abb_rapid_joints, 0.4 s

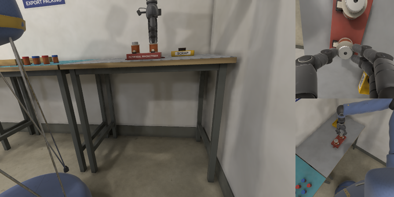R joints 110 36 -116 106 -72 12 123, 752 -190 908, 0 0 -100, 81 58 0, 34, tips 0 -29 177, 15 27 178, -15 28 178. Torso joints 629. Base. Camera 12 -720 845, 74 60 -31, 61 -79 -5
MoveAbsJ [110.4,35.7,-115.7,106.3,-72.4,11.6,123.1], vmax, fine, tool0;
g_MoveTo 33.7;
Set_thumb [0.0,-28.9,176.8];
Set_index [15.2,27.1,178.0];
Set_middle [-15.2,27.5,178.0];
Set_torso [629.5];
Set_base [0.0,0.0,0.0];

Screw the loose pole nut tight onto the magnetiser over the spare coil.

MoveAbsJ [113.2,34.7,-120.0,106.7,-68.8,12.9,80.0], vmax, fine, tool0;
g_MoveTo 40.7;
Set_thumb [0.0,-31.9,176.8];
Set_index [15.2,29.9,178.1];
Set_middle [-15.2,30.6,178.0];
Set_base [-0.1,0.0,0.0];
